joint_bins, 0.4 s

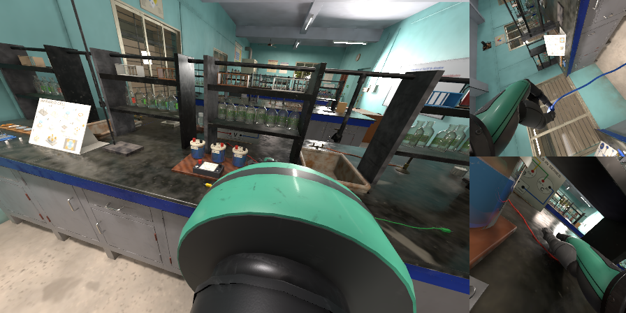R joints -6 46 80 45 6 -28 13, 54 -954 -15, 0 -42 -91, 1 -91 42, 0, tips 64 96 80, 23 80 105, 5 85 110, -14 78 106, -31 69 91. L joints 87 31 -37 104 45 -81 -45, 586 128 490, 88 32 -34, -34 94 0, 1, tips 15 -35 124, 16 -58 125, 7 -45 64, -10 -42 57, -22 -42 52. Torso joints 288. Base. Head -75 26. Camera 61 -89 492, 20 -87 -46, -96 -26 8

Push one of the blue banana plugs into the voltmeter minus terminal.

122 89 133 191 123 104 132 0 128 128 128 128 128 128 128 128 129 128 128 128 128 128 128 128 128 128 128 128 128 128 0 128 128 128 128 128 128 128 128 128 128 128 128 128 128 128 128 128 128 128 128 128
